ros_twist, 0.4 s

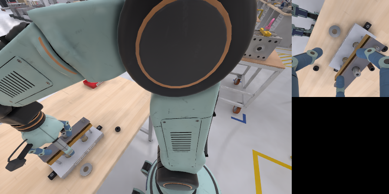R 347 105 1064, 1 0 -100, 99 -11 1, 72, tips 0 -46 147, 37 21 147, -38 22 147. Base. Head -66 45. Camera 8 135 1467, 29 -65 -70, -92 -40 0

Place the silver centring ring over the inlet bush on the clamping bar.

twist: {linear: {x: -0.062, y: 0.034, z: -0.201}, angular: {x: 0.00, y: 0.00, z: 0.00}}
gripper: {position: 0.041}
thumb: {thumb_x: 0.000, thumb_y: 0.026, thumb_z: -0.004}
index: {index_x: -0.025, index_y: -0.014, index_z: -0.008}
middle: {middle_x: 0.025, middle_y: -0.016, middle_z: -0.008}
cmd_vel: {linear: {x: 0.000, y: 0.000}, angular: {z: 0.000}}
head: {pan: 0.00, tilt: 0.00}
